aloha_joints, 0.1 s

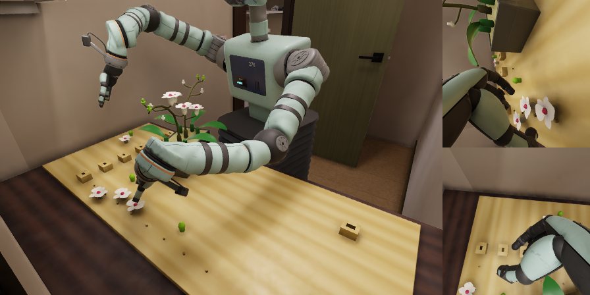R joints 122 45 -98 83 122 -94 -157, 623 -87 245, 53 42 -74, -9 -83 -54, 17, tips 13 19 105, 12 61 105, 6 36 62. L joints 61 30 -9 58 117 -110 -80, 640 168 78, 48 -31 -82, 52 86 -2, 39, tips 13 -4 96, 13 -74 97, 5 -37 62. Torso joints 209. Base. Camera 759 692 474, -52 -70 -49, -80 61 -3
[1.071, 0.519, -0.161, 1.011, 2.037, -1.913, -1.402, 0.48, 0.013, -0.004, 0.096, 0.013, -0.074, 0.097, 0.005, -0.037, 0.062, 2.124, 0.789, -1.707, 1.447, 2.133, -1.635, -2.748, 0.22, 0.013, 0.019, 0.105, 0.012, 0.061, 0.105, 0.006, 0.036, 0.062, 0.209, 0.000, 0.000, 0.000]

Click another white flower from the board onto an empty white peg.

[1.125, 0.468, -0.177, 0.871, 1.951, -1.864, -1.491, 0.48, 0.013, -0.004, 0.096, 0.013, -0.074, 0.097, 0.005, -0.037, 0.062, 2.125, 0.789, -1.706, 1.448, 2.134, -1.635, -2.747, 0.22, 0.013, 0.018, 0.105, 0.012, 0.061, 0.105, 0.006, 0.036, 0.062, 0.209, 0.000, 0.000, 0.000]
